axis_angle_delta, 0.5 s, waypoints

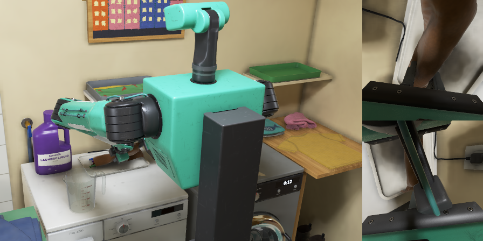R 697 -83 100, 73 10 -67, 66 10 74, 4. L 731 30 45, 72 -3 -69, -69 -11 -71, 27. Base. Camera -1005 691 991, 80 -47 -38, -49 -87 5

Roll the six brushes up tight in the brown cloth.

right position: -0.8 -0.6 1.2; rotation: 0.99 0.16 -0.01 3.8; gripper: 0.5
left position: -0.9 -0.3 2.0; rotation: 0.99 0.08 0.10 3.7; gripper: 2.5
